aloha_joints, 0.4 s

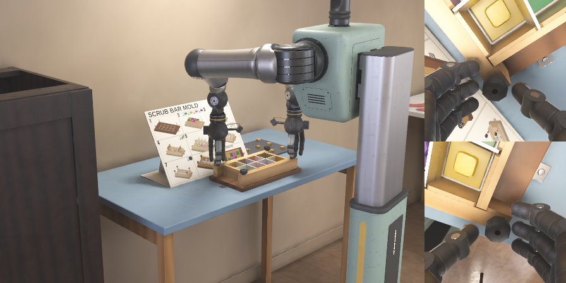R joints 93 55 -123 130 -65 -18 -126, 347 -261 923, -1 -1 -100, 29 -96 0, 34, tips 0 -27 145, 23 25 147, 0 25 147, -23 25 147. L joints 86 3 -109 75 -71 1 114, 534 -17 923, 0 0 -100, -66 75 0, 34, tips 0 27 145, 23 -25 146, 0 -25 147, -23 -25 146. Torso joints 847. Base. Camera -780 1721 1638, 59 -76 -28, -79 -61 -1
[1.506, 0.057, -1.902, 1.306, -1.231, 0.024, 1.983, 0.27, 0.000, 0.027, 0.145, 0.023, -0.025, 0.146, 0.000, -0.025, 0.147, -0.023, -0.025, 0.146, 1.626, 0.966, -2.155, 2.275, -1.133, -0.308, -2.204, 0.27, 0.000, -0.027, 0.145, 0.023, 0.025, 0.147, 0.000, 0.025, 0.147, -0.023, 0.025, 0.147, 0.847, 0.000, 0.000, 0.000]

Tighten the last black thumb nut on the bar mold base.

[1.475, 0.065, -1.846, 1.294, -1.274, -0.014, 2.558, 0.27, 0.000, 0.027, 0.145, 0.023, -0.024, 0.147, 0.000, -0.025, 0.147, -0.023, -0.025, 0.146, 1.648, 0.960, -2.183, 2.289, -1.123, -0.321, -2.816, 0.27, 0.000, -0.027, 0.145, 0.023, 0.024, 0.147, 0.000, 0.025, 0.147, -0.023, 0.024, 0.147, 0.846, 0.000, 0.000, 0.000]
